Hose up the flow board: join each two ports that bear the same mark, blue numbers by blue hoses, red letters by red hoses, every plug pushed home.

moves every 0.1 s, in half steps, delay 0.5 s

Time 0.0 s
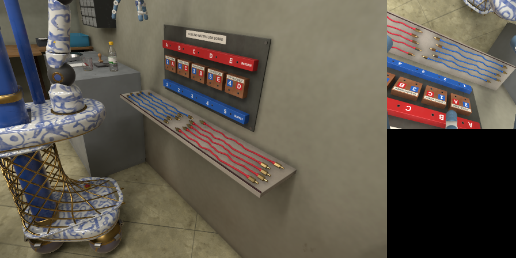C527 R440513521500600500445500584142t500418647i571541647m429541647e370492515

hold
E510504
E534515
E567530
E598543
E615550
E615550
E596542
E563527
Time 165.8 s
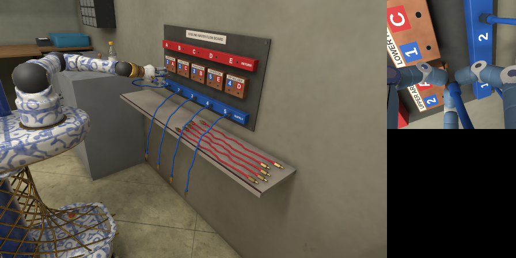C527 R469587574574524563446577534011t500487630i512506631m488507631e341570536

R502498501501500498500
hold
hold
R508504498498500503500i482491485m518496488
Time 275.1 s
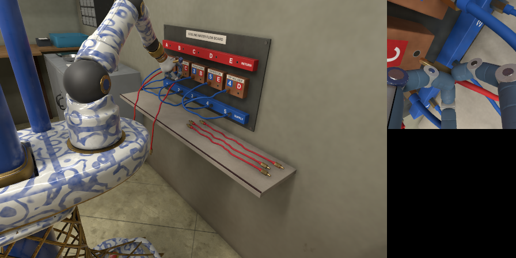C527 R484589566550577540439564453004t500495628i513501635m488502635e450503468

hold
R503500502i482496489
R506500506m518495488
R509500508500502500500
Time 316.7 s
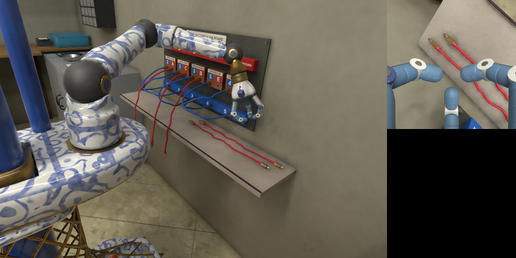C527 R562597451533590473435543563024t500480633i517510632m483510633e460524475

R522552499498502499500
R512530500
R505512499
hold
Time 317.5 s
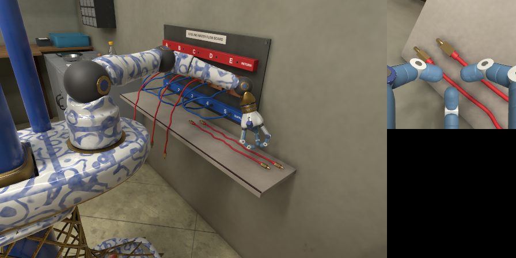C527 R573625450530590468438544565024t500480633i517510632m483510633e476545473

R513528485504506505500
R522542478506508506500
R523548476508510507500
R521546480509508505500
R513540485505506503500
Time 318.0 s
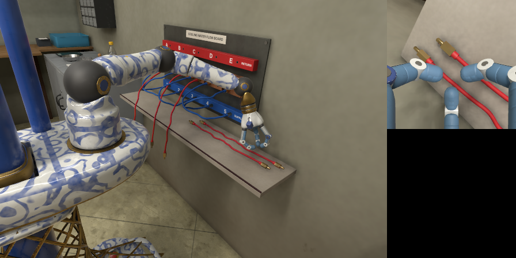C527 R573625450530590469438544565024t500480633i517510632m483510633e476545473

R502528489
R493518492499502497500
R485510489496502495500
R483504490492502493500
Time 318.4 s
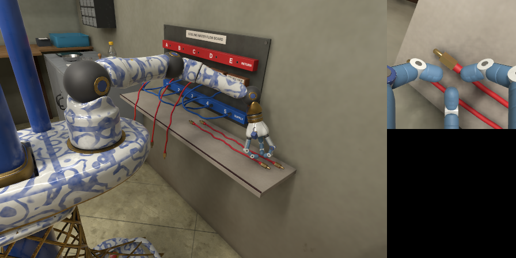C527 R578636445523593471441537572024t500480633i517510632m483510633e486551466

R490498497487504490500
R497498505485504489500
R500506507487502490500
R501508505491502492500
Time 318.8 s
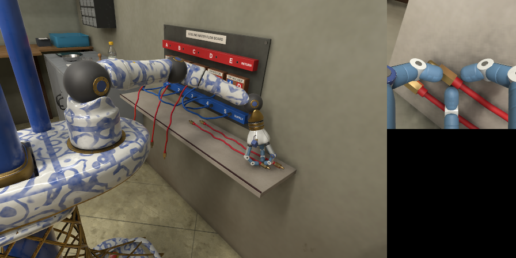C527 R577641443523593471443537573024t500480633i517510632m483510633e487553465

R499506502
R499502502498500499500
hold
hold
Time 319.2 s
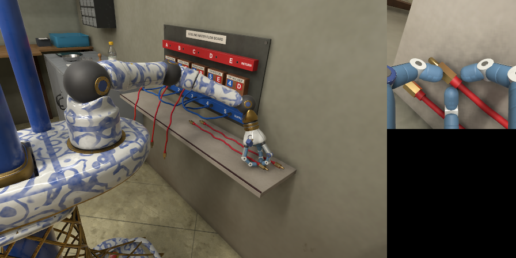C527 R576641442530587461448549570024t500480633i517510632m483510633e481558469

R502504501500504500500i496498500m505497500
R503506499500506500500
R503508499i496498500
R502510501502502501500i496498500m505497499
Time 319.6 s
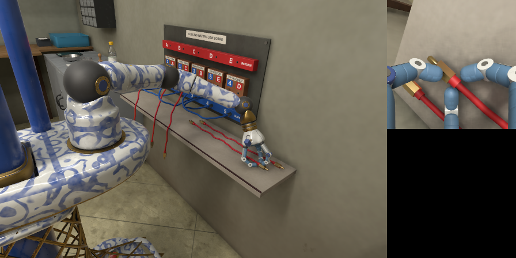C527 R576641442531586459449551569024t500480633i517510632m483510633e480560469

Rt500499501i496498501m500500499
Ri500501500m501500499
Rt500502500i497500498m503499498
R501508498t500504499i496499497m506498497
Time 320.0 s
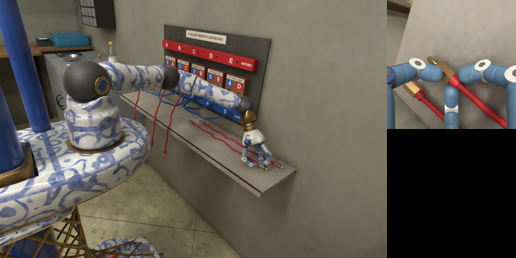C527 R576642442530586458451552570019t500480632i514508632m486508633e480561469

Rm505498497
Rm504498498
hold
R500504500
R500498500
R499486497
R496466495500496500500
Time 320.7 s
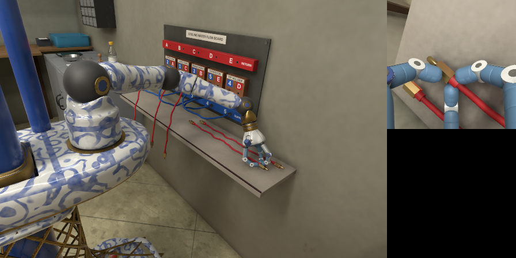C527 R576642442530586458451551571016t500480631i512506632m488506632e481561469

R487440490497490498500i496499497m505498497
R479418485495484497500t500501500i495498497e455450529
R475404479493482496500t500502499i494498496m507497495e451440529
R477398475492484493500e452436523
R483396474491490492500i493497495m508497495e460448516
R487396474488498493500t500502499i492497495m509496494
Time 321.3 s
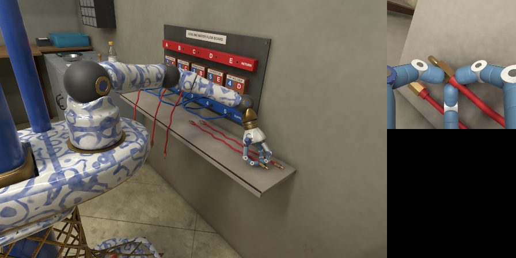C527 R575637442531586458450552569014t500482631i512506632m488506632e478556471

R494398474487504490500t500503499i491496494
R497396473487508490500m510496493
R499396474487510490500
R498396476487508490500t500501500i490497494
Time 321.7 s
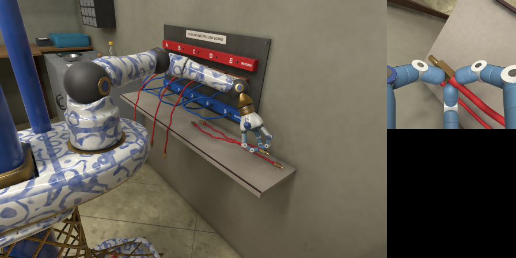C527 R571616437540582459444557560013t500483630i512506632m488506632e467543476

R494396478487508490500
R492394482489508491500m510497493
R489394487491508492500
R487394490492508493500i490498493
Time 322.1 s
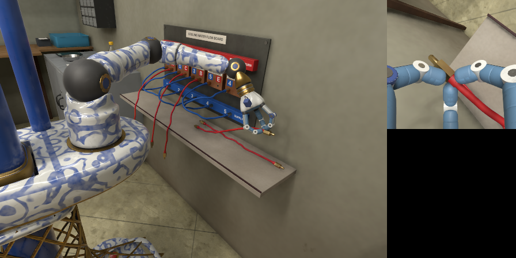C527 R570592431544575451450566556011t500485629i512505632m489505632e462537478

R484394491491506495500t500500501m511498493
R483396493493506496500
R481394496493506496500
R480394498493504496500i489498493
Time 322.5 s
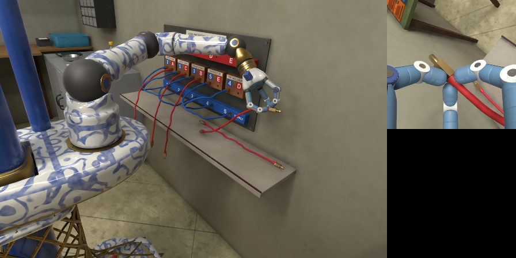C527 R569572427546569443457573553011t500485629i512505632m489505632e460533478

R471398497495504497500
R457406498495502497500t500504499i489495493m511495493
R432428505497496498500
R412454509500492500500i489495493
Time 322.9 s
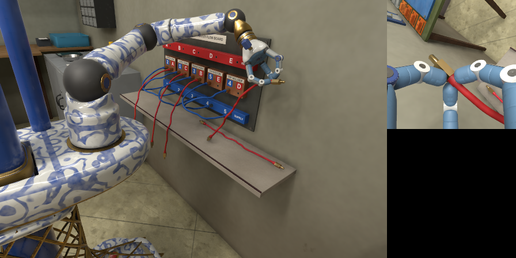C527 R565545425546563437463578551011t500485629i512505632m489505632e458524476

R398482512502488501500
R396506516502484504500
R400524530503480506500
R412538544503476506500
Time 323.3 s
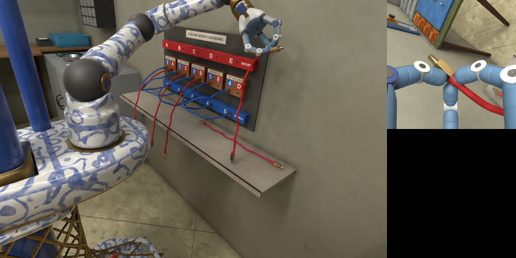C527 R559526425546559434466580549011t500485629i512506632m489505632e455519475

R433550560503472506500
R449560572503470506500
R464564578501468505500e420518474
R472564581502466504500
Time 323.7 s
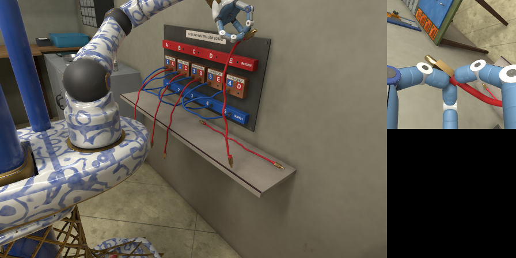C527 R536521429554560441460580545008t500489626i513505633m488504633e426517476

R474564580504466505500
R477564579503466506500
R483562578503464506500
R487560578504462505500
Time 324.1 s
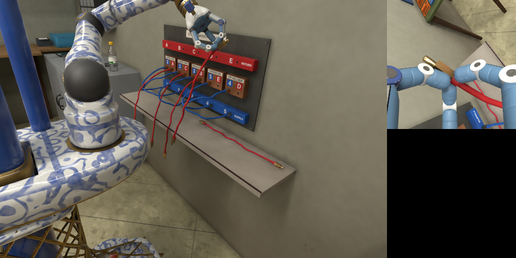C527 R523530441562563453450578538008t500489626i513505633m488504633e409521473

R492558574502462504500
R496556571501462505500
R502554568501462505500
R506552566501462505500
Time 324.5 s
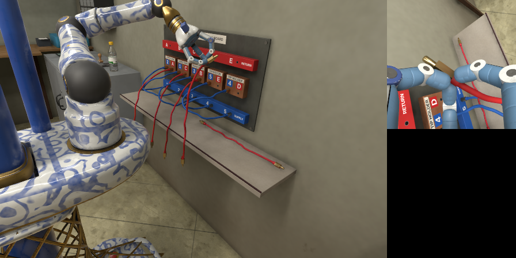C527 R517545459570566471439575524008t500490626i513505633m488504633e396524468

R510550563501462505500
R515546562500462504500
R519544559501462503500
R520544558501460503500
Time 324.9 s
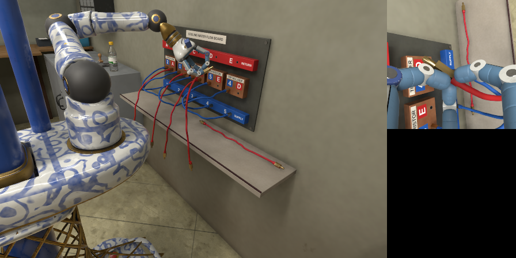C527 R515558476573568491432573506008t500490626i512505633m488504633e391522464

R521544556500460504500
R521542556500462504500e591446499
R521538556501464503500e574480513
R519534550501466503500t500499502e556508523
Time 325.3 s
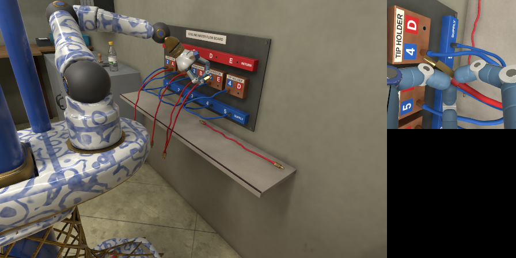C527 R517571493569571514431570484008t500490626i512505633m488504633e399508462

R516524540501474503500
R513516526502482501500
R507508511
hold
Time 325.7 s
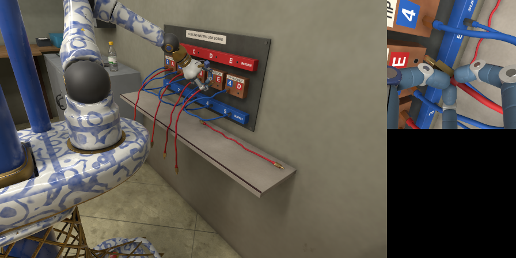C527 R520581504561573530435568466008t500489627i512505633m488504633e413498462

Rt500502501i487495492m513496491
hold
hold
Ri487495491m514495491
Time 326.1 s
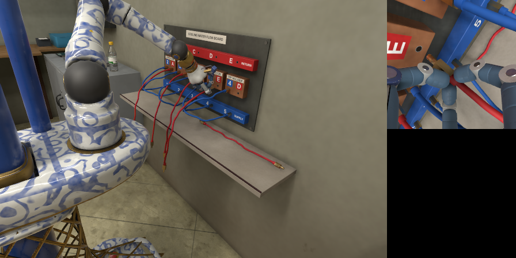C527 R523587514553574541442567454009t500489628i513505633m488503633e421502467

hold
R502500501
R504498505499498502500
R509496508
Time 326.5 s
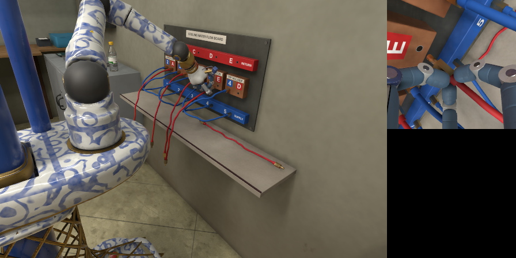C527 R523587514553574542442567454008t500489628i512505634m488504634e422502467

R512496507499498502500
R509498508
R507498504
hold
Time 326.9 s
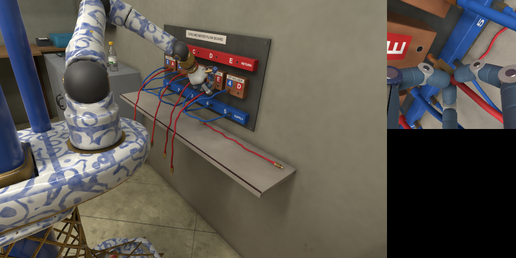C527 R523587514553574542442567454008t500489628i512505634m489504634e422502467

Rt500501501i486496491
hold
hold
hold
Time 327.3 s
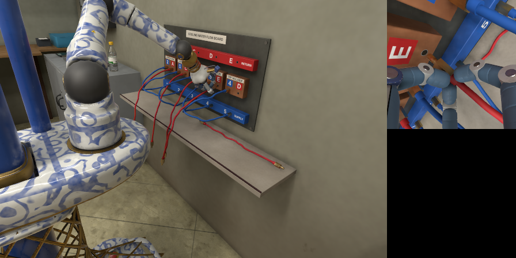C527 R525587516551575542442566453008t500490628i513504634m489503634e425502467

R500500500
R500500500500498500500
R500498500500496500500
R500498500499494502500
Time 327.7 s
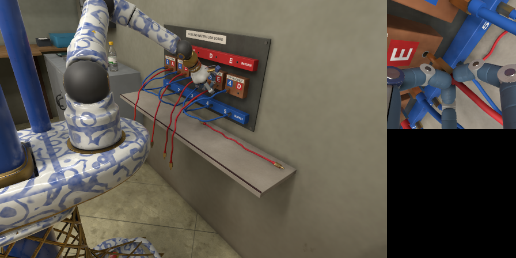C527 R526587516551575542442566453006t500491628i513503634m489502634e425502467

R502500504
R508500507
R510498506
R509498505
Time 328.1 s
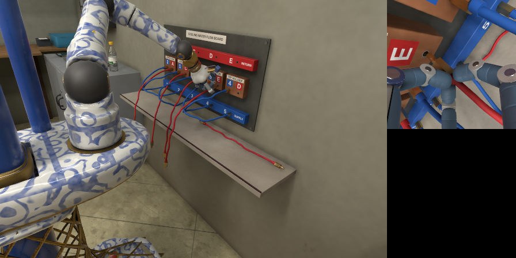C527 R525587516551575542442566452006t500491628i512503634m489502634e425502467

hold
hold
hold
R502498501503500495500t500500501m514496490
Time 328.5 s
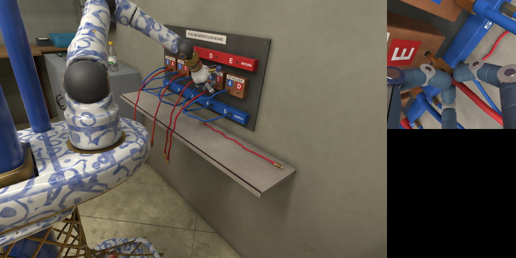C527 R526587517549575543443566450006t500492628i512503634m489502634e427501468

R502494504508500491500i486495490m515496490
R504492505510500487500
R505492503512500484500m515496489
R507494504513500485500t500501499
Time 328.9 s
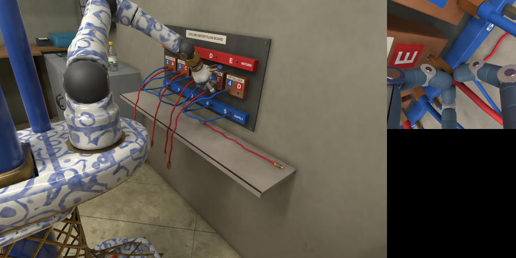C527 R527586517549575543443566451006t500492628i512504634m489502634e427502468

R509494508510500487500
R515496511
R518500513
R520498514t500500501
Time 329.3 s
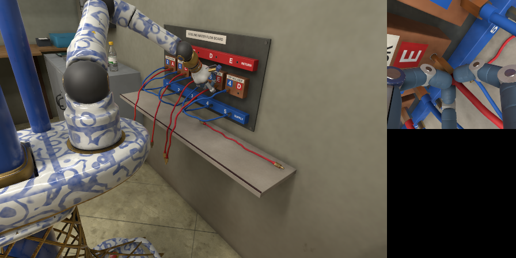C527 R527585517555569547448572454006t500491629i512504634m489502634e422505469

R522500518
R526502520
R527502521
R524504519m515494491
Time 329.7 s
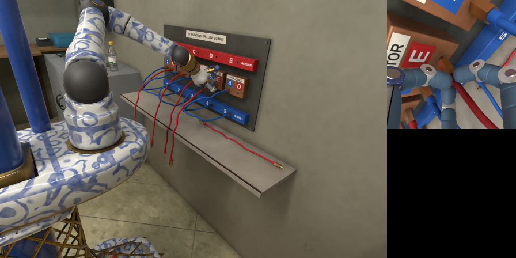C527 R528584518559563551454578458006t500492628i512504633m488502634e419510471

R503504502500500500500t500498501i487493493m514494493
Ri487493494m513494494
Rt500499500i487494493m514495492
Ri486494492
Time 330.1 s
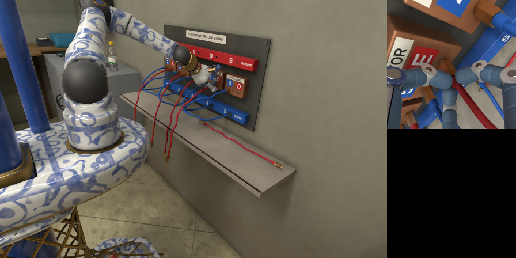C527 R530584519559563551454578458007t500492628i513507632m488505632e422510472

Rt500501499m515495491
hold
R505502503t500501500
R503502502
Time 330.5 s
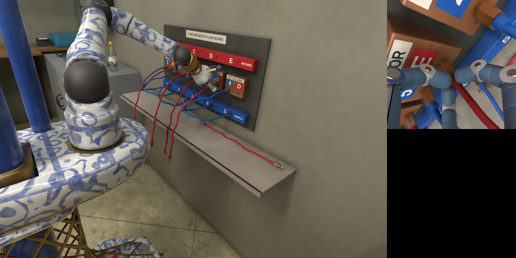C527 R530584519559563551454578458007t500491629i512505633m488503633e421510472

hold
R502500501i485494491
R500500500
Rt500502499m516496490
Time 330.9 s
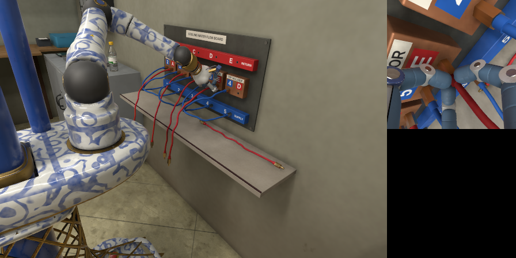C527 R530584519559563551454578458007t500491628i512505633m488502633e421510472

hold
hold
hold
hold
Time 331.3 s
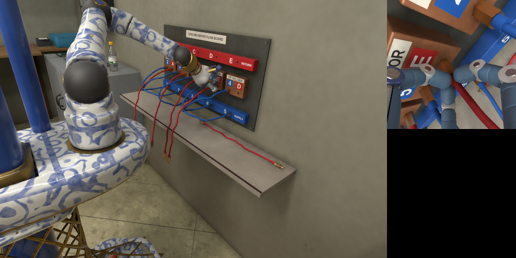C527 R529584519559563551454578458007t500491629i512504633m488502633e421510471

hold
hold
hold
hold
